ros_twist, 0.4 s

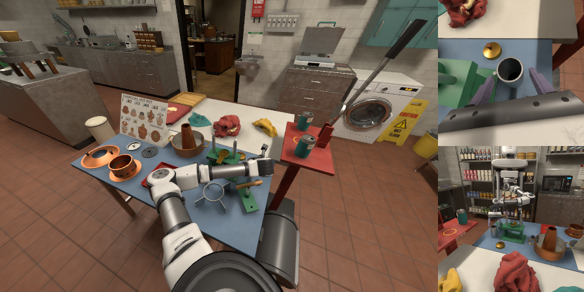R 792 -111 97, 70 1 -71, 2 -100 0, 74. Base. Head 7 41. Camera 254 10 675, 75 9 -66, 12 -99 0

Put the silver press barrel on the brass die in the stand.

twist: {linear: {x: 0.054, y: 0.001, z: -0.054}, angular: {x: 0.00, y: 0.00, z: 0.00}}
gripper: {position: 0.074}
cmd_vel: {linear: {x: 0.000, y: 0.000}, angular: {z: 0.000}}
head: {pan: 0.00, tilt: 0.00}
